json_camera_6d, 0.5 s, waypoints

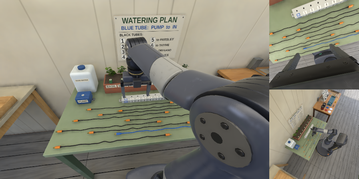R 6 23 526, 0 76 65, 99 -7 8, 106. Base. Head -6 41. Camera 609, 0 -75 -66
{"arm": {"position": [0.006, 0.023, 0.526], "rotation": [-0.112, -0.650, 0.751, 0.994, -0.074, 0.084], "gripper": 0.106}, "base": [0.000, 0.000, 0.000], "head": [-0.099, 0.720]}

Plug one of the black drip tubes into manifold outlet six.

{"arm": {"position": [0.049, 0.032, 0.569], "rotation": [-0.368, -0.501, 0.783, 0.928, -0.245, 0.280], "gripper": 0.039}, "base": [0.000, 0.000, 0.000], "head": [-0.098, 0.720]}
